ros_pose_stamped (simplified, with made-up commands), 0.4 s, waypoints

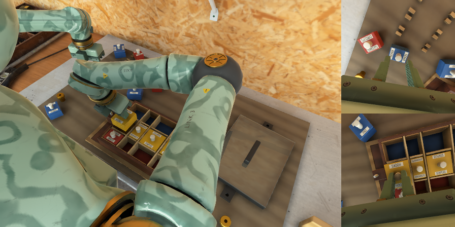R 390 89 116, 31 1 -95, 1 -100 0, 15. L 507 340 92, 0 0 -100, 32 -95 0, 36. Base. Camera 114 -270 639, 53 34 -78, 54 -84 0
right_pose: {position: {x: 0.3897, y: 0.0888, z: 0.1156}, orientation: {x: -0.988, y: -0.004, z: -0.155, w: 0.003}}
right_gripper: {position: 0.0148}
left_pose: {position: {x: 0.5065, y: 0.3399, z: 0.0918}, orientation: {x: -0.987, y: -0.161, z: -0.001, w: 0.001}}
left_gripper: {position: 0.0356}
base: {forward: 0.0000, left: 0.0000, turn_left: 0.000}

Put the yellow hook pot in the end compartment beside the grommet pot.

right_pose: {position: {x: 0.3889, y: 0.0885, z: 0.0881}, orientation: {x: -0.988, y: -0.006, z: -0.156, w: -0.001}}
right_gripper: {position: 0.0088}
left_pose: {position: {x: 0.5065, y: 0.3392, z: 0.0924}, orientation: {x: -0.987, y: -0.161, z: -0.003, w: -0.002}}
base: {forward: 0.0000, left: -0.0001, turn_left: 0.000}
